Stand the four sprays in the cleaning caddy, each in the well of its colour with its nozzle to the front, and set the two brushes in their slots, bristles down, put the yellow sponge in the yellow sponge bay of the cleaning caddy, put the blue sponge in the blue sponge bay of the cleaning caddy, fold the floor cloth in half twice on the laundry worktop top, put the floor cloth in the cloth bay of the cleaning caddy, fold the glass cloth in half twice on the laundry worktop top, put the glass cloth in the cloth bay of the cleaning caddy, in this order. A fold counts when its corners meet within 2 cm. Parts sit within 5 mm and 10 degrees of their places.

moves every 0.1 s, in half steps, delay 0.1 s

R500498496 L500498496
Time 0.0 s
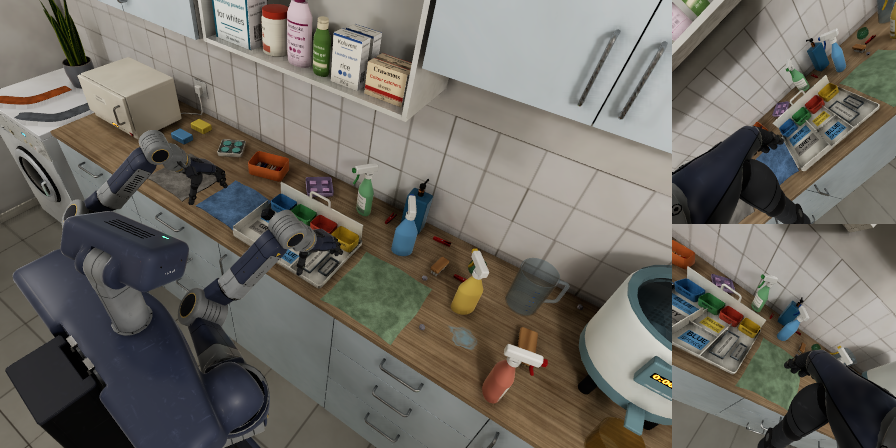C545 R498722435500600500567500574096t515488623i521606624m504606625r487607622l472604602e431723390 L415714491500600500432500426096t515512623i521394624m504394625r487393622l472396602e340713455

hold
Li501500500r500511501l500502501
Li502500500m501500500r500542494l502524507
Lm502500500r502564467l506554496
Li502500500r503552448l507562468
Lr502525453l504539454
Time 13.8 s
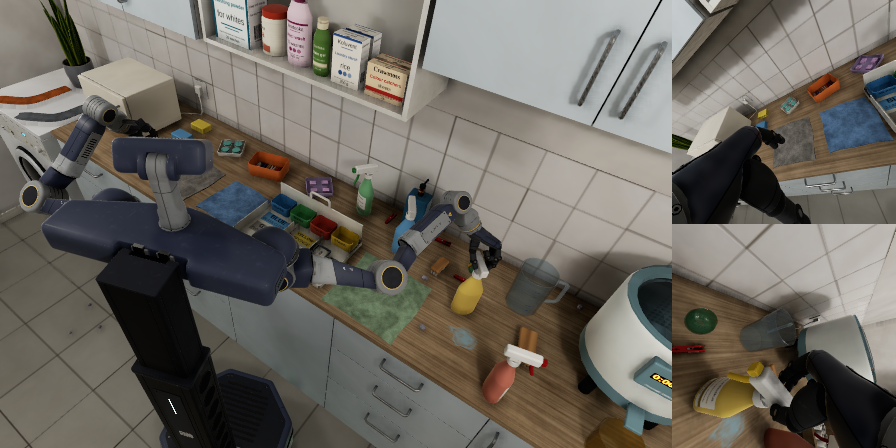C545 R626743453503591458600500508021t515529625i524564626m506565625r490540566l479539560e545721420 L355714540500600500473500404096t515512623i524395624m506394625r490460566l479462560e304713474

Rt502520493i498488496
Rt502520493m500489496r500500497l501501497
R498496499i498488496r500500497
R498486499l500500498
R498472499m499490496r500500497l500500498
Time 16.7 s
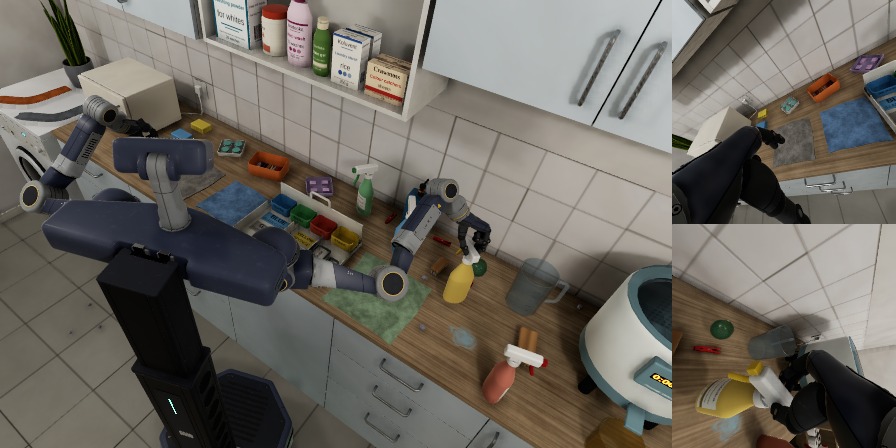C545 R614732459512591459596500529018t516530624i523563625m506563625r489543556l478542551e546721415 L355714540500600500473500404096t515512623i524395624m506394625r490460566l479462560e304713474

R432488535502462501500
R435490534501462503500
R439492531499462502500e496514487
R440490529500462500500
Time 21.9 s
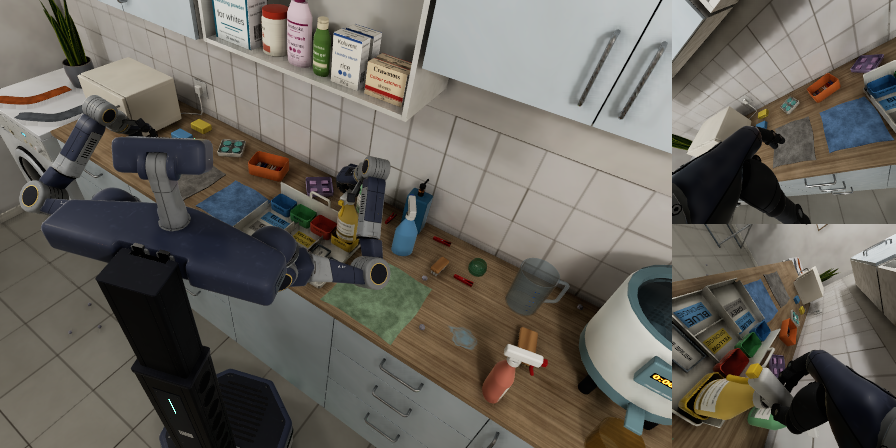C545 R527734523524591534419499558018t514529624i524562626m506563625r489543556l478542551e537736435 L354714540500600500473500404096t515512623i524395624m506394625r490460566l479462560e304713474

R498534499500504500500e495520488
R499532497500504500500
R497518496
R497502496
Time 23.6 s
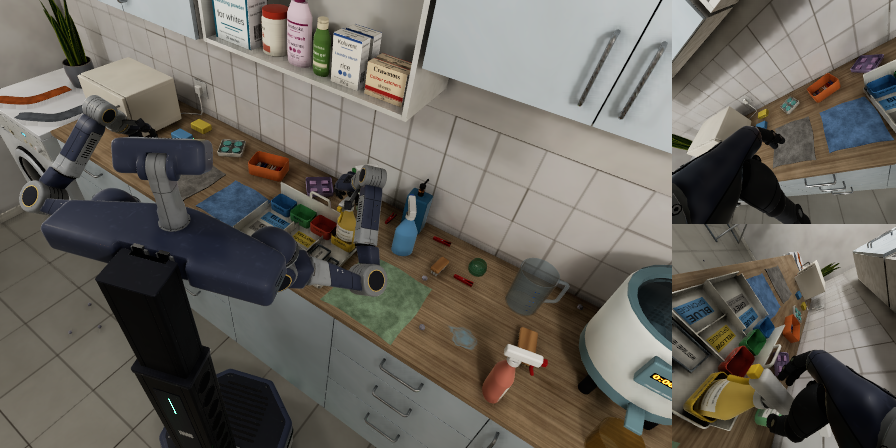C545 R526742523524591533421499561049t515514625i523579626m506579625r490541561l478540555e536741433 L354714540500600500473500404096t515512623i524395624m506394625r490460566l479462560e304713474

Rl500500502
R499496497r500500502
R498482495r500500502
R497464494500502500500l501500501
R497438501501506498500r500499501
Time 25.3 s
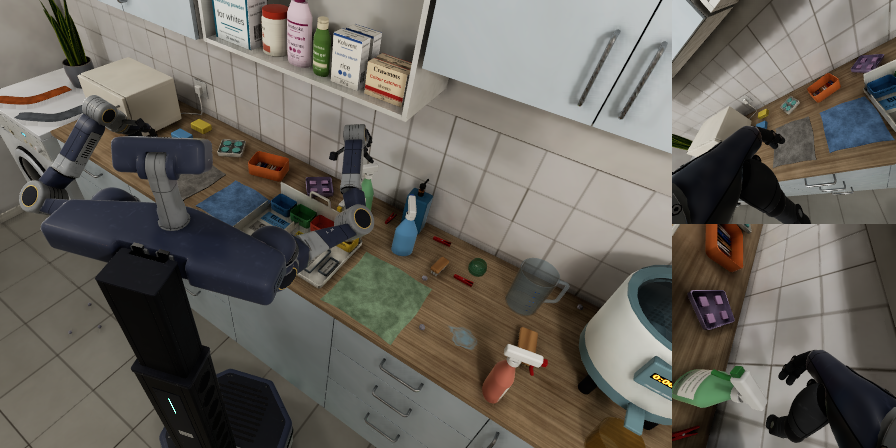C545 R544729570557580519467500595051t515514625i523580626m506579625r490540566l478539560e525715465 L354714540500600500473500404096t515512623i524395624m506394625r490460566l479462560e303713474

R504508497
hold
hold
hold
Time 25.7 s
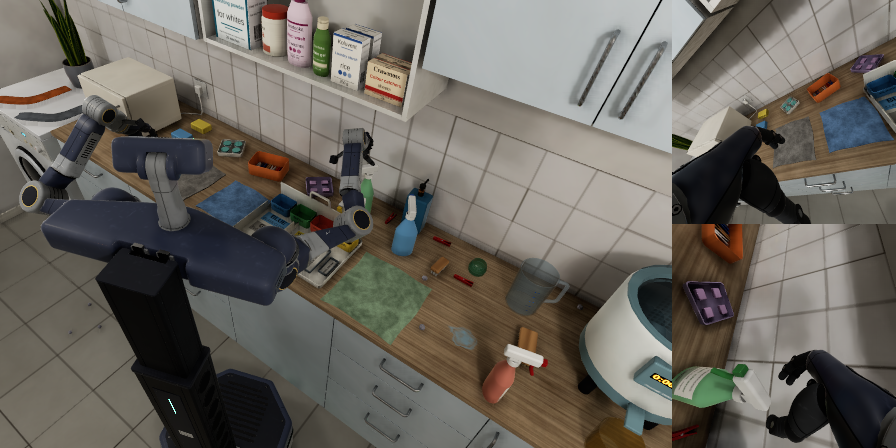C545 R545732571559578519469500595051t515514625i523580626m506579625r490540566l478539560e525717465 L354714540500600500473500404096t515512623i524395624m506394625r490460566l479462560e303713474

R503512499t500505500i500495500m500495500
R507526499
R507536499499500502500t500505500i500495500m500495500
R507540499t500505500i500495500m500495500
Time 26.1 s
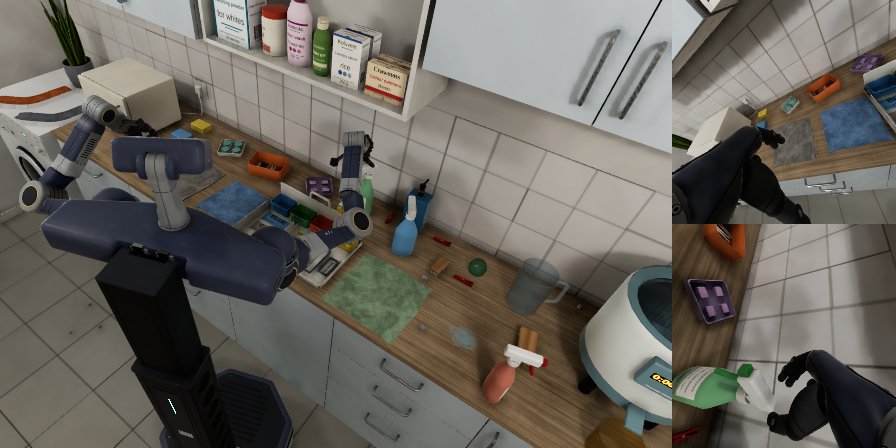C545 R546736572559579519469500595043t515517625i523575626m506575625r490540566l478539560e525719465 L354714540500600500473500404096t515512623i524395624m506394625r490460566l479462560e303713474

R507536499t500505500i500495500m500495500
R507528499i500495500m500495500
R504516497t500505500i500494500m500495500
Rt500505500i500494500m500495500
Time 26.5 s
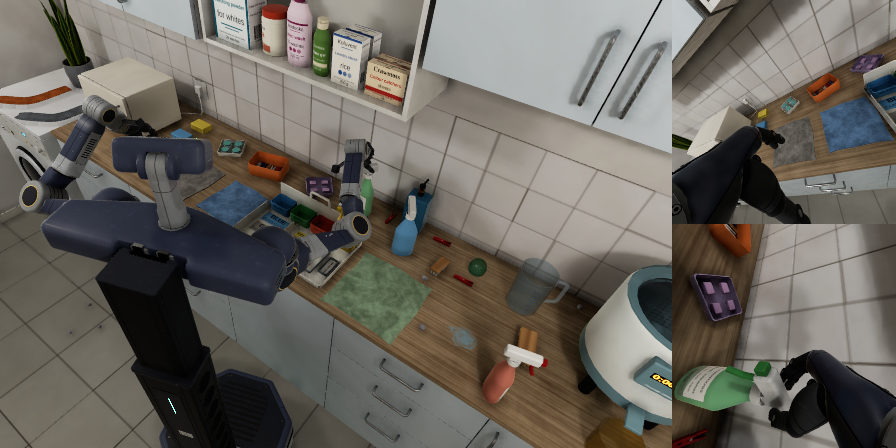C545 R547743572558579519469500595032t515522625i523570626m506569625r490540566l478539560e524722464 L354714540500600500473500404096t515512623i524395624m506394625r490460566l479462560e303713474

Rt500505500i500494500m500495500
Rt500505500i500494500m500495500
Rt500505500i500494500m500495500
Rt500501500i500498500m500499500
Rt501509497i500495498m500497498r500500499l501500499
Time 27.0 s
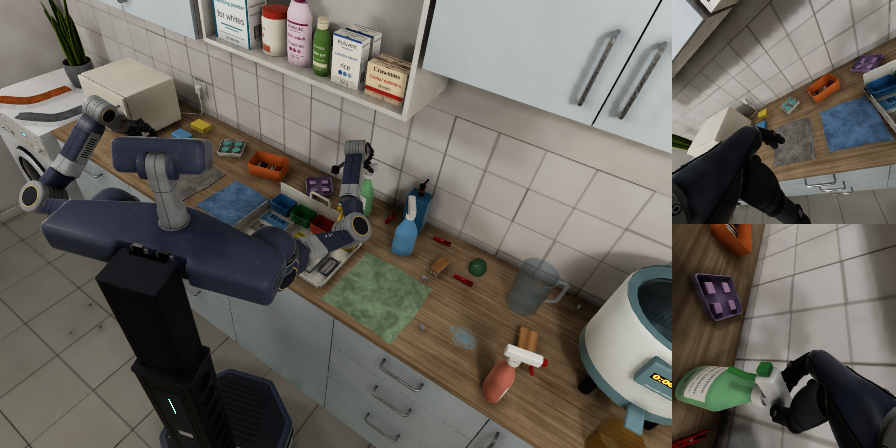C545 R547743572558579519469500595021t515527625i524563626m506563626r490540566l478539560e524723464 L354714540500600500473500404096t515512623i524395624m506394625r490460566l479462560e303713474

Rt501518494i499492497m500494497r500500497l501500497
Rt502523492i498489496m500491496
Rr500500497
Rt502522493i498488496m499490496r500500497l501501497
R499496497
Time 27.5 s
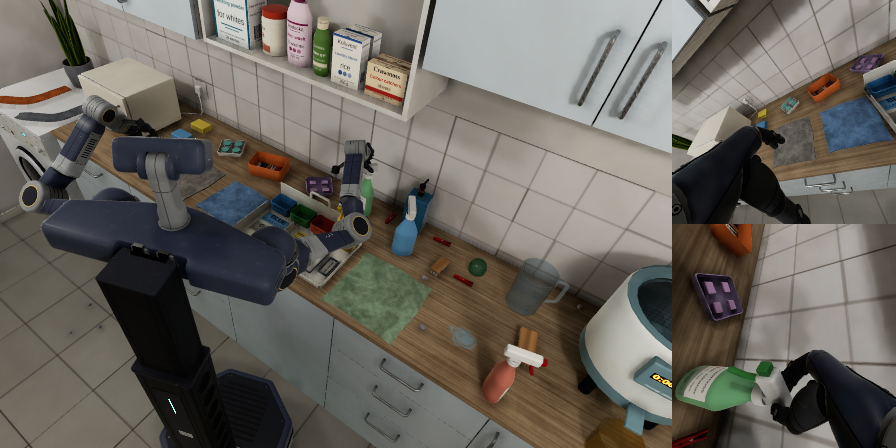C545 R547743572558579519469500595018t515529624i523563626m507563625r490540563l479539557e524723464 L354714540500600500473500404096t515512623i524395624m506394625r490460566l479462560e303713474

R499486497r500500497
R501472498r500501497l500500498
R499462497
R497464496r500501497l500500498
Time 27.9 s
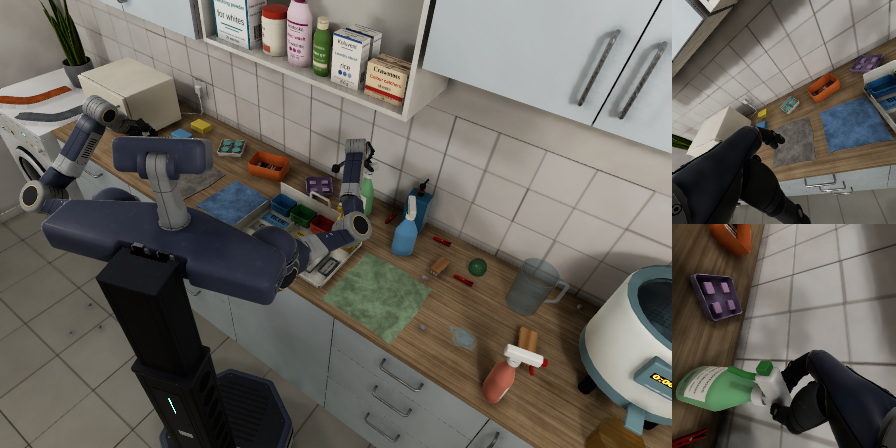C545 R547742572558579519469500595018t516529624i524563626m506563625r490540560l479540554e524722464 L355714540500600500473500404096t515512623i524395624m506394625r490460566l479462560e303713474

R497474496
R497486496
Rr500501499l500501499
hold
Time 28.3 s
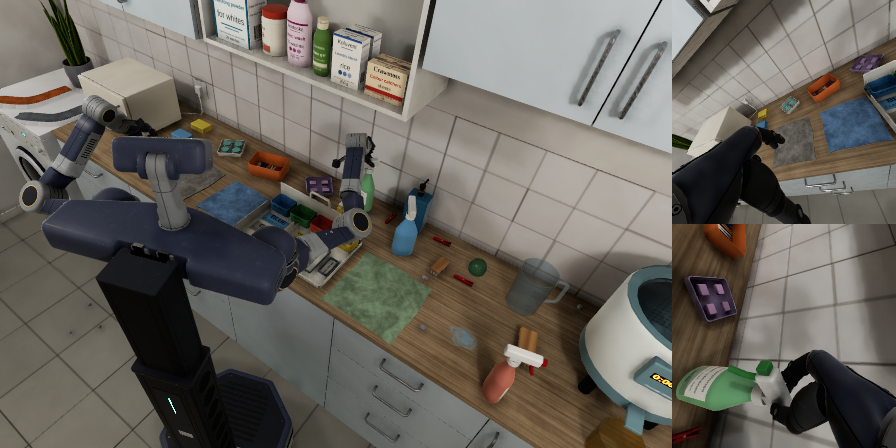C545 R547737572558579519469500595018t516529624i524563626m506563625r490541557l479540552e524719465 L354714540500600500473500404096t515512623i524395624m506394625r490460566l479462560e303713474

hold
Rr500501499l500501499
hold
hold
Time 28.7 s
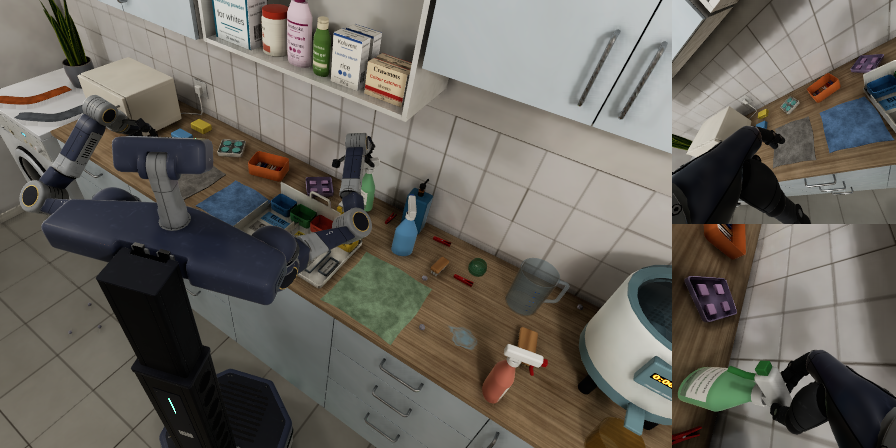C545 R547737572558579519469500595018t516529624i524563626m506563625r490542556l478541551e524719465 L354714540500600500473500404096t515512623i524395624m506394625r490460566l479462560e303713474

R495480493502498501500e504490497
R488460489502496501500e505482498
R473438482500494500500e504476500
R456426472500490500500e507474499
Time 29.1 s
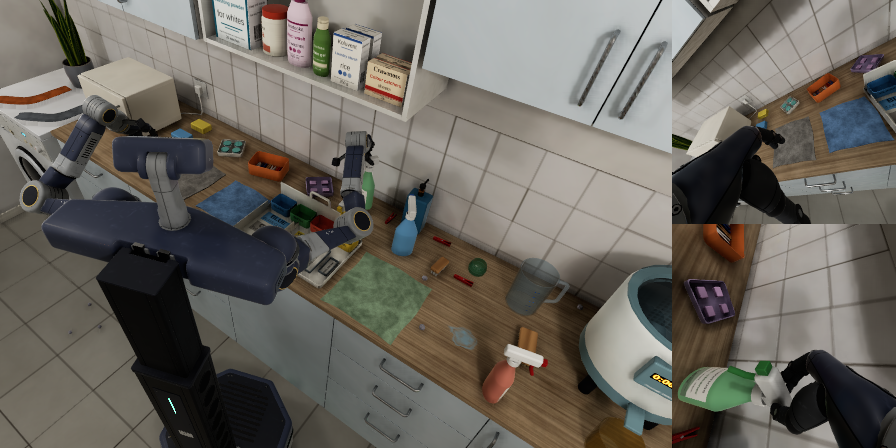C545 R546733572558579520467500595018t516529624i524563626m506563625r490542556l478542551e525718464 L355714540500600500473500404096t515512623i524395624m506394625r490460566l479462560e303713474

R444420464500486500500e512474490
R437424456500484500500
R432430453499484502500
R429436450497482501500
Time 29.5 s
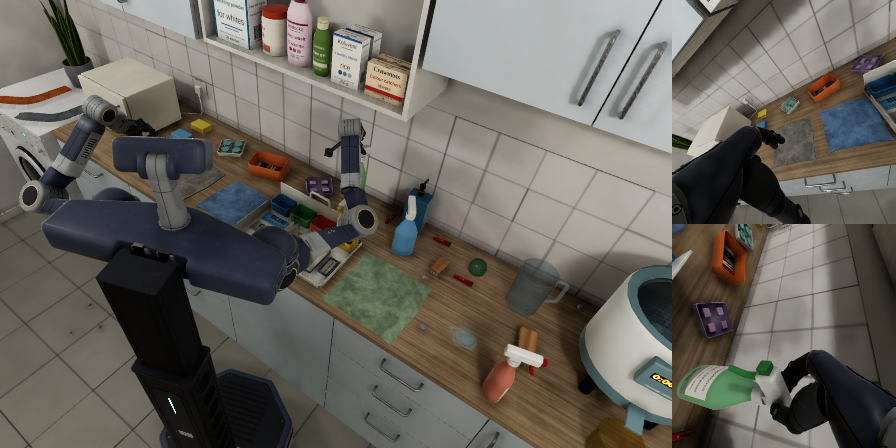C545 R534717565556579526458499591018t516529624i524563626m506562625r490542556l478542551e528713462 L354714540500600500473500404096t515512623i524395624m506394625r490460566l479462560e303713474

R426442448497480501500
R423450444499480502500t500521493m500491497r499501500
R421458443499480502500
R418466441499480502500e505490496
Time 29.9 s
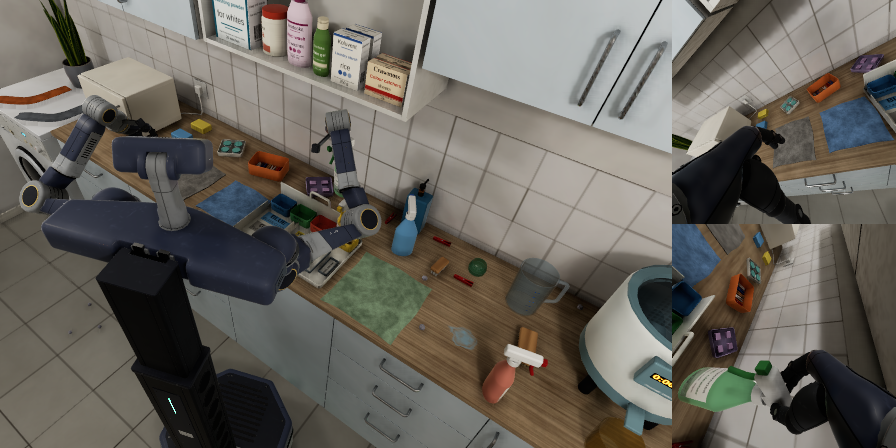C545 R520707556552579532447500585018t516529624i524563626m506562625r490542556l478542551e530710460 L354714540500600500473500404096t515512623i524395624m506394625r490460566l479462560e303713474

R414478444499480502500
R411490449497480501500
R411512463497478501500
R415538481499480502500
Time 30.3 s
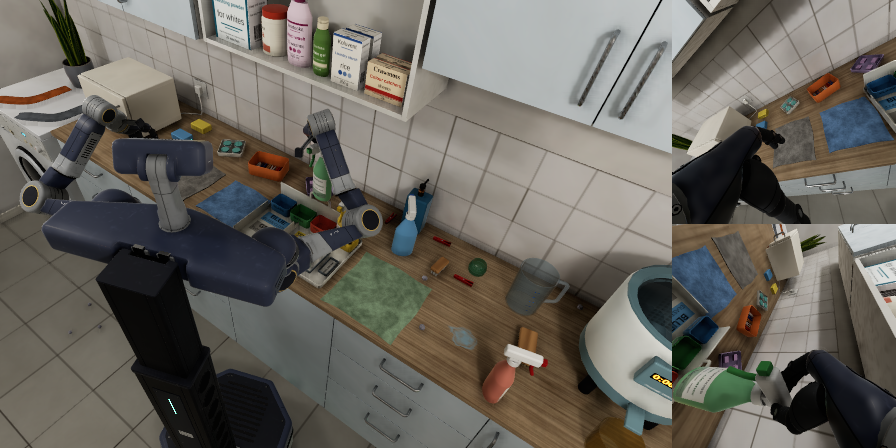C545 R499701543546579541433500574018t515529624i524563626m507563625r489543556l478542550e530710460 L354714540500600500473500404096t515512623i524395624m506394625r490460566l479462560e304713474

R439562509499482502500
R464576531499482502500
R488582541499484502500e490548497
R499576540500486500500
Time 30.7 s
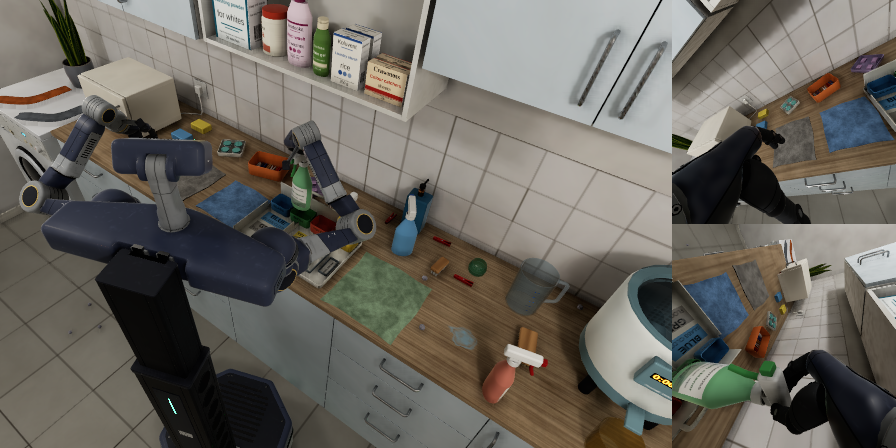C545 R485714545539580546423500564018t515529624i524563626m507563625r489543556l478542550e527719462 L354714540500600500473500404096t515512623i524395624m506394625r490460566l479462560e304713474

R504558527500490500500
R503540511500494500500
R502516501
hold
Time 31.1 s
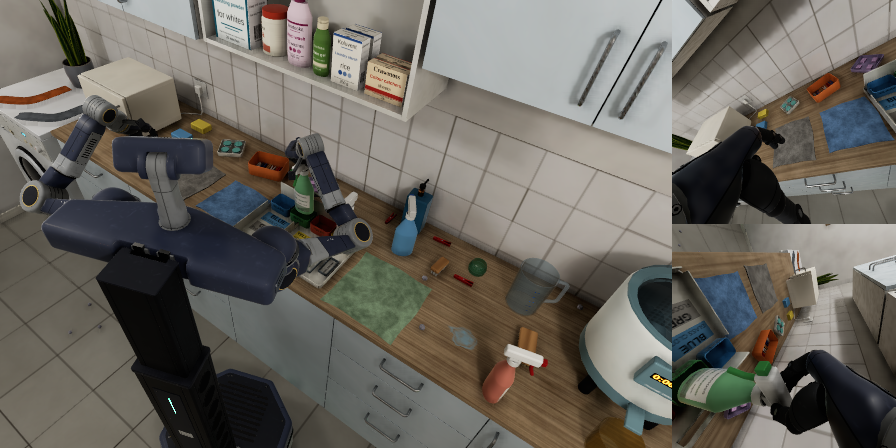C545 R485728552535580548418501558018t515529624i524563626m507563625r489543556l478542550e525727461 L354714540500600500473500404096t515512623i524395624m506394625r490460566l479462560e303713474

hold
hold
hold
hold
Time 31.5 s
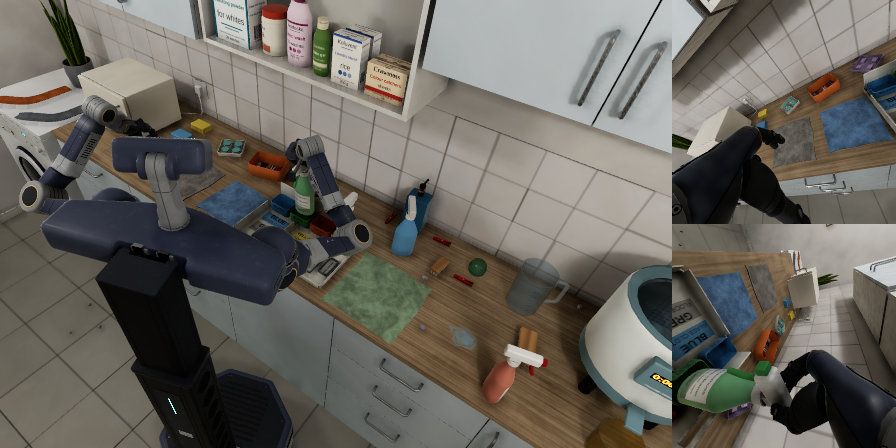C545 R485729553535580548418501558018t515529624i524563626m507563625r489543556l478542550e525728461 L354714540500600500473500404096t515512623i524395624m506394625r490460566l479462560e303713474

R500506496501502503500
R500516496502504505500
R500520496503504504500
R500518496
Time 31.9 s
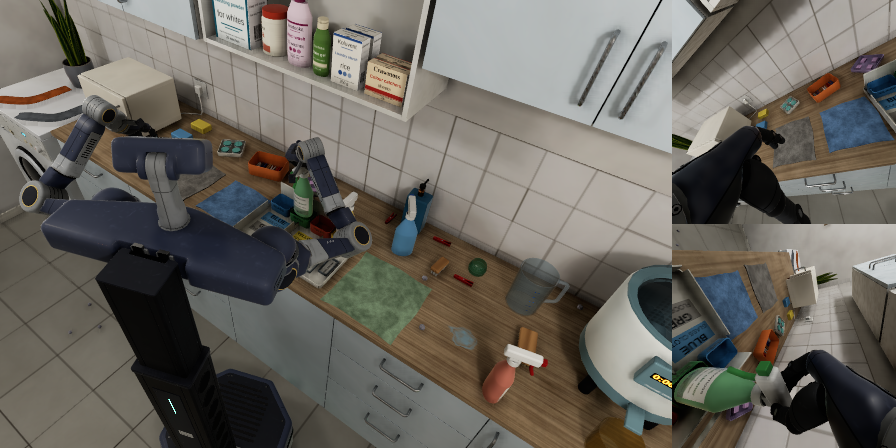C545 R485731553534581548419499559018t515529624i524563626m507563625r489543556l478542550e525730460 L354714540500600500473500404096t515512623i524395624m506394625r490460566l479462560e303713474

hold
hold
R500496496
hold
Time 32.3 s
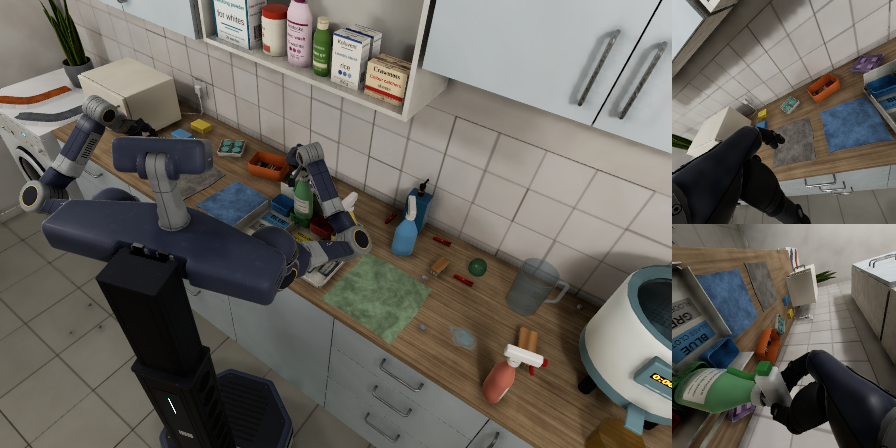C545 R485734553534580549420498559018t515529624i524563626m507563625r489543556l478542550e525732459 L354714540500600500473500404096t515512623i524395624m506394625r490460566l479462560e303713474

hold
Rt501521493m499490495
hold
hold
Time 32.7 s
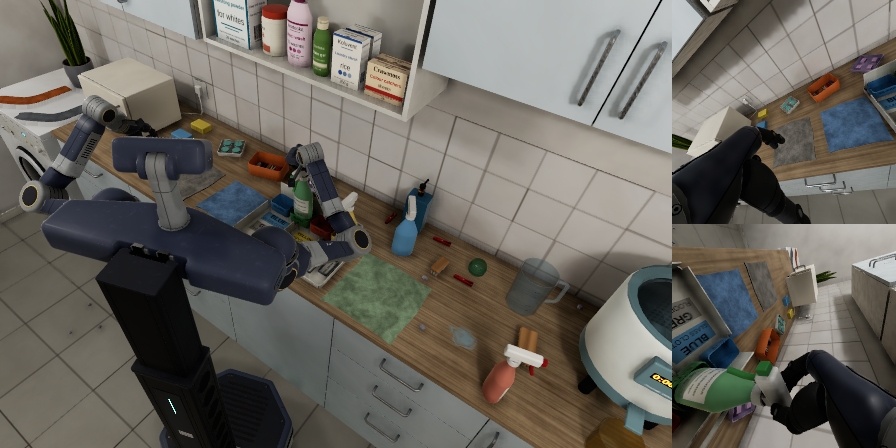C545 R485734552534580549420498559018t515529624i524563626m507563625r489543556l478542550e525732459 L354714540500600500473500404096t515512623i524395624m506394625r490460566l479462560e303713474

R499512497
R500528496503498499500
R500534496503496499500
R502528496
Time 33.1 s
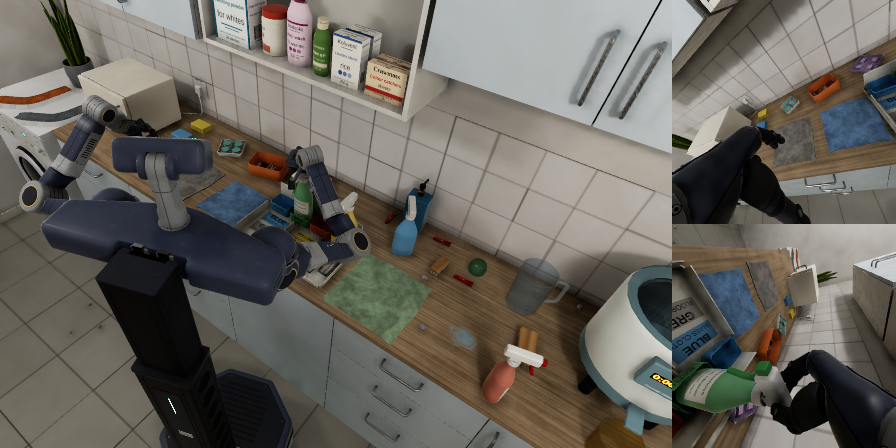C545 R485738553534580549419498559018t515529624i524563626m506563625r489543556l478542550e525735458 L354714540500600500473500404096t515512623i524395624m506394625r490460566l479462560e303713474

R500516496
R500504496
hold
hold
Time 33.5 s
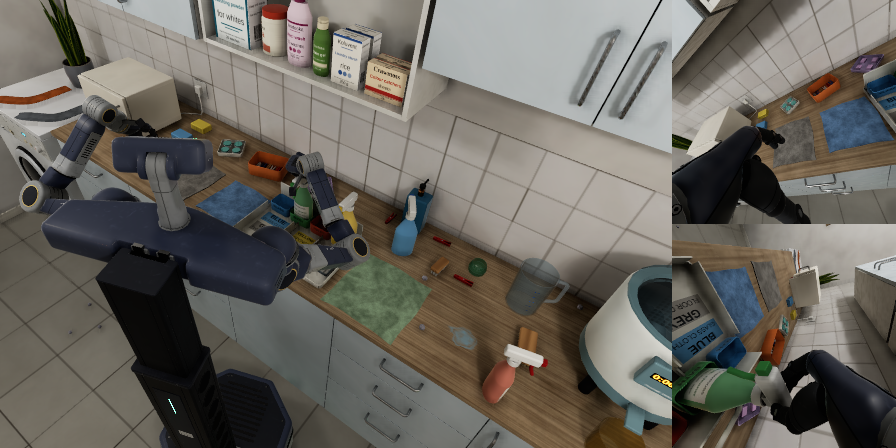C545 R485742553534580550419498558018t515529624i524562626m506563625r489543556l478542550e524738456 L354714540500600500473500404096t515512623i524395624m506394625r490460566l479462560e303713474

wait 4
R502500496t501511497i499494498m500495498
Rt501500500i500499500m500499500
Rt500498500i500502500m500501500
Rt500497500i500503500m500503500
Rt500497500i500504500m500504500
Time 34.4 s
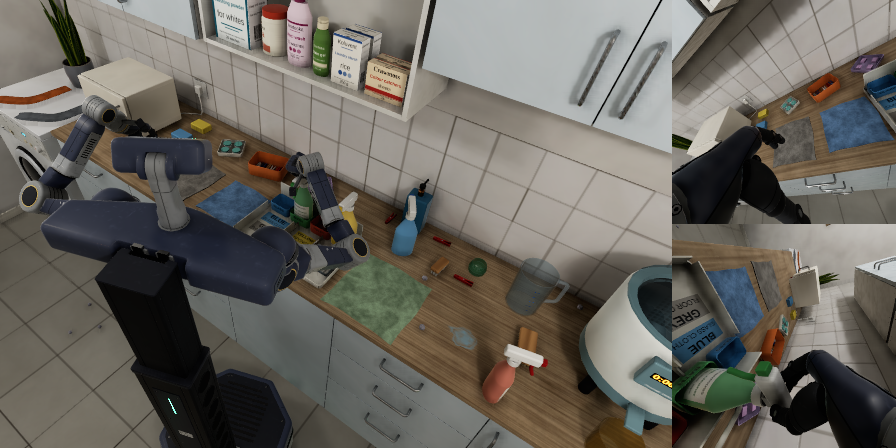C545 R485742553534580550419498558021t515527625i524564626m506563625r489543556l478542550e524738456 L354714540500600500473500404096t515512623i524395624m506394625r490460566l479462560e303713474

Rt500493500i500509500m500508500r500499502l500499501
Rt500488500i500514500m500516500r501497504l501498505
Rm500513500r500499505l500499504
Rm500507500r500499503l501498504
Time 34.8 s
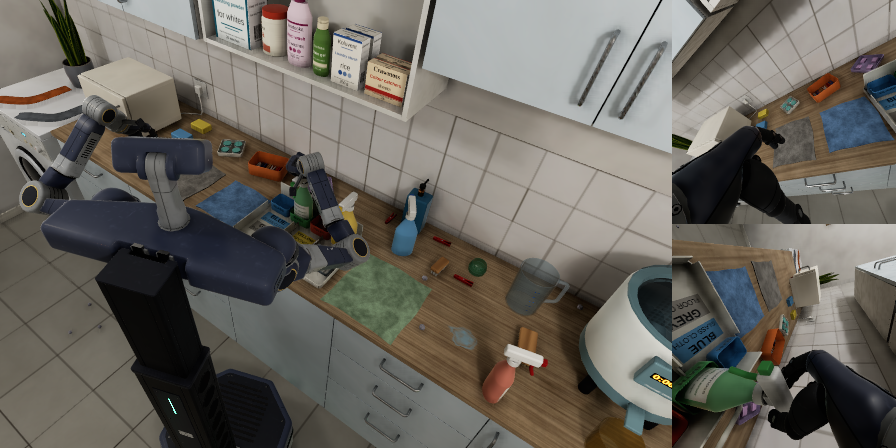C545 R485742552534580550419498558043t515518624i524576626m507576625r490541559l478540553e524738456 L354714540500600500473500404096t515512623i524395624m506394625r490460566l479462560e303713474

Rr500500502l501499504
Rr500500502l501499504
Rr500500502l500501503
R500488496r500500502l500500502
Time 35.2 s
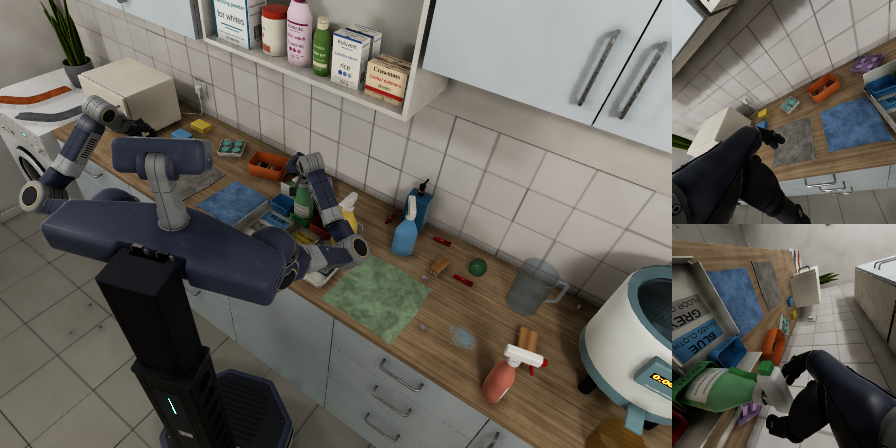C545 R485742552534580550419498558051t515514624i524580626m507580625r490541562l479539558e524738456 L354714540500600500473500404096t515512623i524395624m506394625r490460566l479462560e303713474

R497472492r500500502
R503452486500506500500r500500502e509470509
R514434478499520502500r500500502e511456513
R534434473495534504500
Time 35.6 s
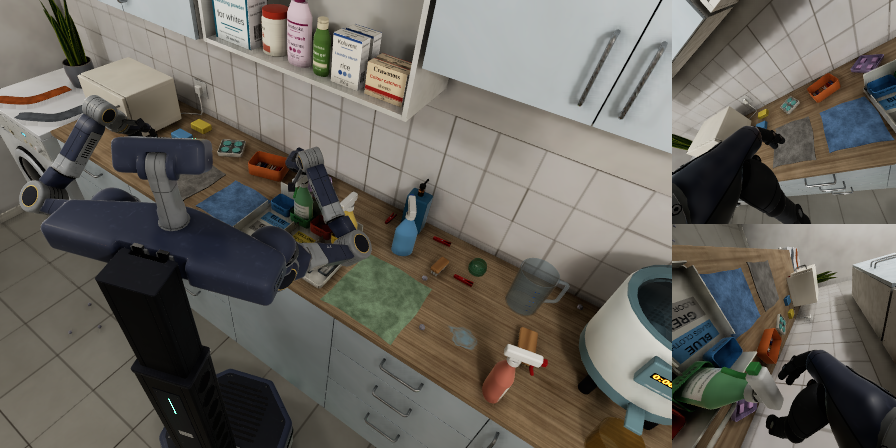C545 R486735551535580549421498561051t515513624i524580626m507580625r490541565l478539559e525735457 L354714540500600500473500404096t515512623i524395624m506394625r490460566l479462560e303713474

R555452472495542506500r500499501
R569470475495546506500
R573480477495548506500
R570486478495550506500
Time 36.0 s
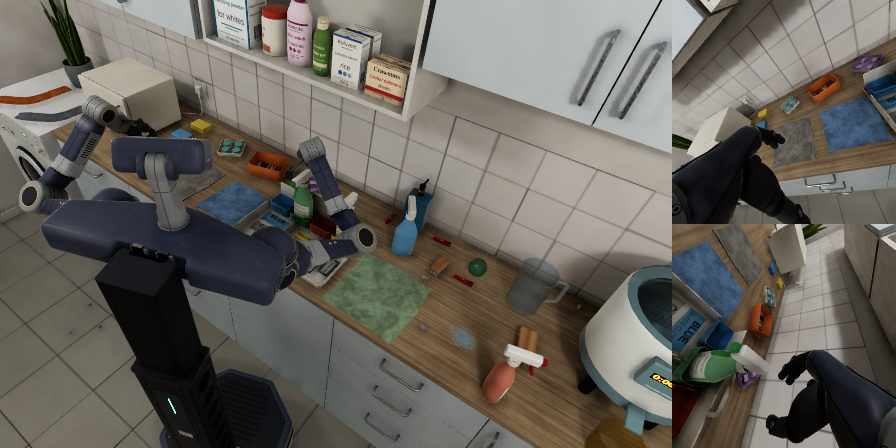C545 R498726545545583532445497583051t515513624i524580626m507580625r490540566l478539559e528727457 L354714540500600500473500404096t515512623i524395624m506394625r490460566l479462560e303713474

R566488478496550507500e511476497
R562490481495548509500
R561492482496548507500
R561494482498548508500
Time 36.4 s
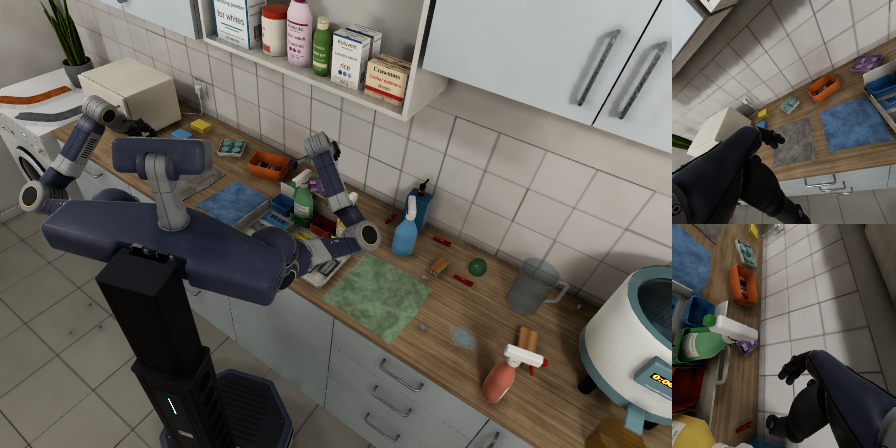C545 R513723540547587512479498598051t515513624i524580626m507580625r490540566l478539559e531723456 L354714540500600500473500404096t515512623i524395624m506394625r490460566l479462560e304713474

R561494482500548509500
R561494482500548509500
R558494483501548507500
R558496483501548507500
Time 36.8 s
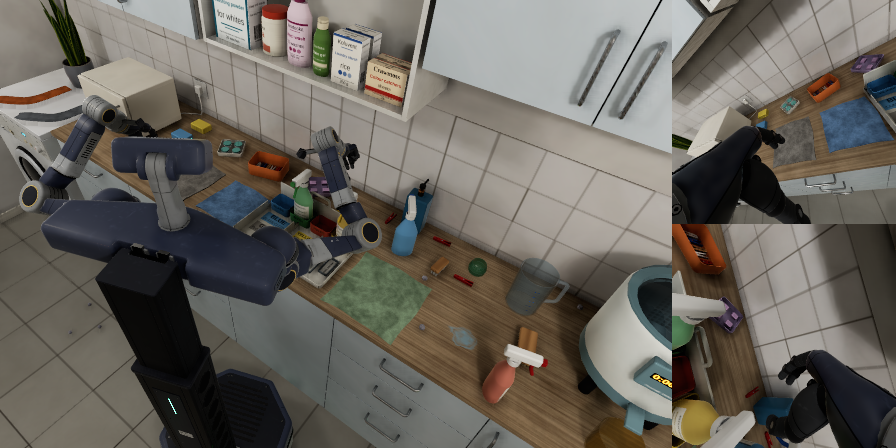C545 R526723536542591494517499599051t515513624i524580626m507580625r490540566l478539559e531721457 L354714540500600500473500404096t515512623i524395624m506394625r490460566l479462560e304713474

R559496481501548507500
R559496481503548508500e500484504
R559498481505548507500e501484503
R562498481505548507500e502486501
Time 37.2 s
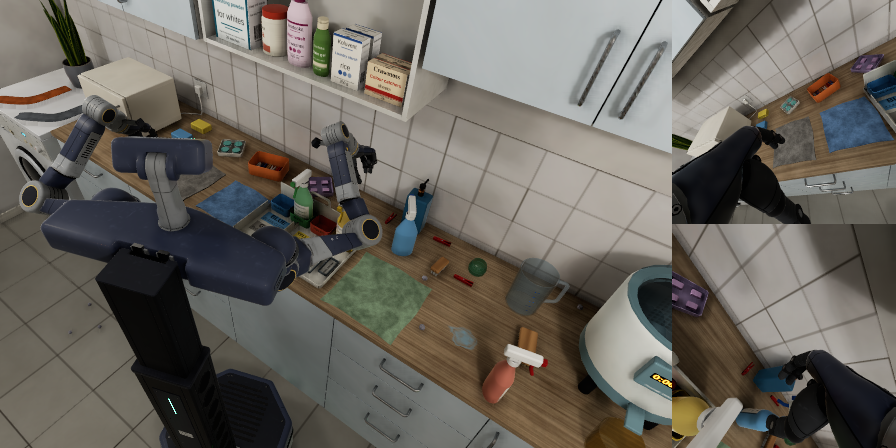C545 R539722532531593482552499586051t515513624i524580626m507580625r490540566l478539559e531718457 L354714540500600500473500404096t515512623i524395624m506394625r490460566l479462560e303713474

R562498481503548506500e500482504
R562498481504548505500
R562498481507548504500
R564500477509548505500
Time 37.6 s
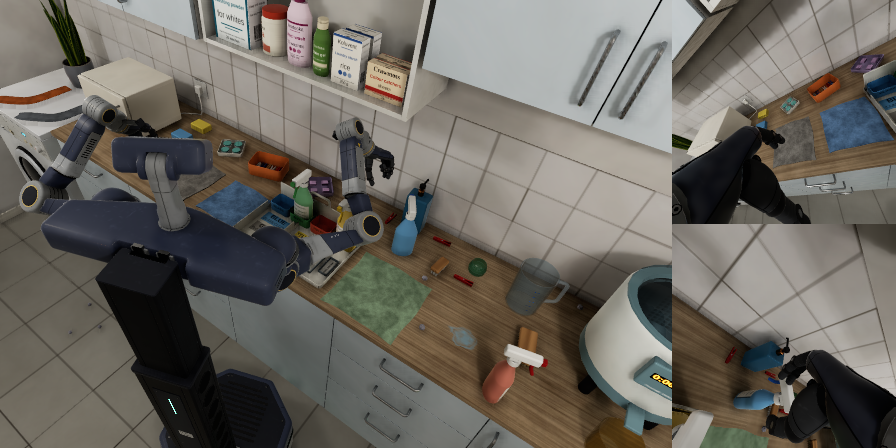C545 R552722528519595476579500561051t515513624i524580626m507580625r490540566l478539559e531714458 L354714540500600500473500404096t515512623i524395624m506394625r490460566l479462560e303713474

R567502476507548504500
R569504475507548504500
R572506474508548502500
R575514474509548500500
